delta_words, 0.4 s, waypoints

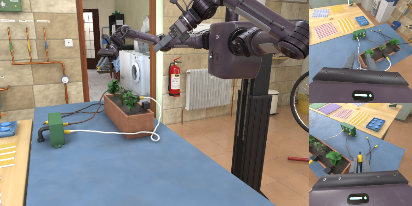R -297 160 1330, -37 63 -68, -88 -1 47, 13. L 11 40 890, -76 65 7, 9 0 100, 34. Base. Camera 1222, 0 27 96, 100 0 0

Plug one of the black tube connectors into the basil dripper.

R left 2 down 2 near 1 tipaway 0 close 13 L left 3 down 2 near 1 tipaway 0 B500500500
